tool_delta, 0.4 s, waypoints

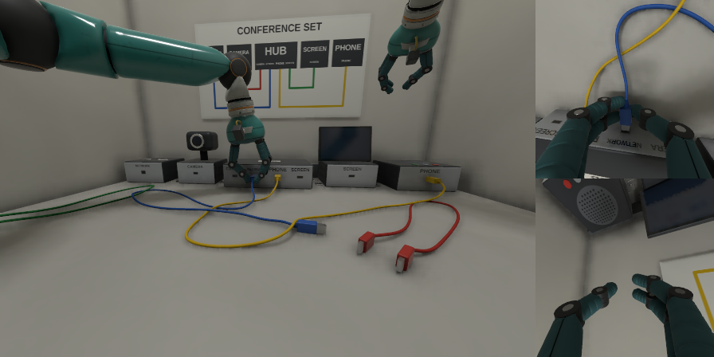R 357 -149 530, 33 62 71, -91 -1 42, 20, tips 0 -19 146, 12 18 147, -12 18 147. L -35 90 443, 15 98 12, -98 13 13, 8, tips 0 16 144, 12 -7 146, -12 -12 145. Base. Head 16 12. Camera 983, 0 21 98, 100 0 0

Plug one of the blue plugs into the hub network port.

R500500500t500499499i500500500m500501500 L486500502500500500492t500482492i500513494m500512495
